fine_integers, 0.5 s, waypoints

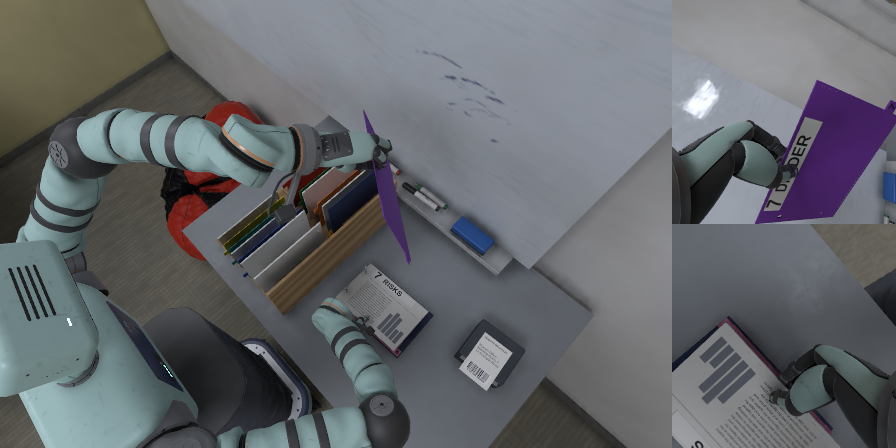R 481 -192 782, 78 -1 -62, -62 -10 -78, 0, tips 12 32 104, 18 45 106, 1 43 105. L 565 -138 1371, 51 -2 -86, -71 56 -43, 0, tips 13 -34 104, 18 -44 105, 4 -44 104. Base. Camera 308 -381 1872, 26 37 -89, 73 -68 -8
48070,-19197,78180,-17825,16184,-8734,0,1204,3175,10370,1757,4515,10593,115,4341,10530,56466,-13835,137098,-12445,23507,-3692,0,1288,-3437,10383,1780,-4375,10465,387,-4432,10429,0,0,0

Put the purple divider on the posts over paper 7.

46636,-19289,78095,-17555,16762,-7442,1473,1238,2367,10401,1718,5322,10508,114,5236,10406,56545,-13735,137094,-12420,23455,-3744,0,1412,-4968,9743,1663,-3511,10067,416,-3901,10225,-1,28,1
